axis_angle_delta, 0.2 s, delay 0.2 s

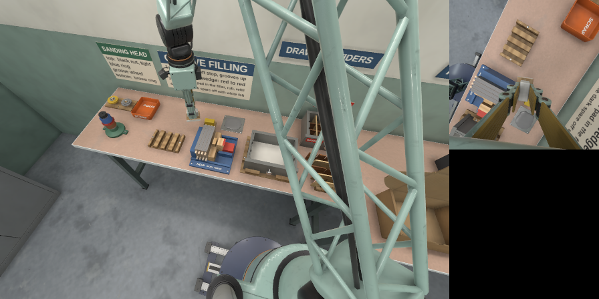R 576 503 153, -2 -1 -100, 93 36 -2, 24. Camera 47 226 761, 51 12 -85, 23 -97 0

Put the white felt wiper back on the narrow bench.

position: 5.1 2.9 -5.6; rotation: 0.10 -0.14 0.99 7.5; gripper: 1.2
